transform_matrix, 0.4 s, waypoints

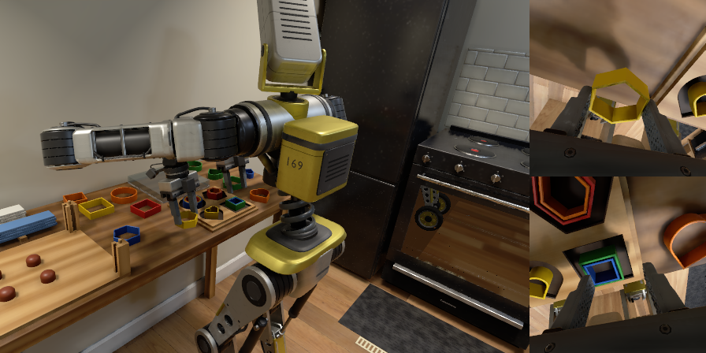R 285 -95 73, -29 -4 -96, 2 -100 3, 57. L 240 150 66, -26 -6 -96, 21 -98 0, 58. Base. Camera -483 687 588, 59 -71 -39, -74 -67 10
right matrix: 0.956 0.016 -0.292 0.285 0.005 -0.999 -0.037 -0.095 -0.292 0.034 -0.956 0.073; gripper: 0.057
left matrix: 0.943 0.207 -0.260 0.240 0.200 -0.978 -0.055 0.150 -0.266 0.000 -0.964 0.066; gripper: 0.058
base: 0.000 0.000 0.000

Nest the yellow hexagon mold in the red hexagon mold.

right matrix: 0.973 -0.185 -0.136 0.354 -0.185 -0.983 0.011 -0.185 -0.136 0.015 -0.991 0.078; gripper: 0.066
left matrix: 0.900 0.355 -0.255 0.293 0.340 -0.935 -0.099 0.063 -0.273 0.003 -0.962 0.085; gripper: 0.054
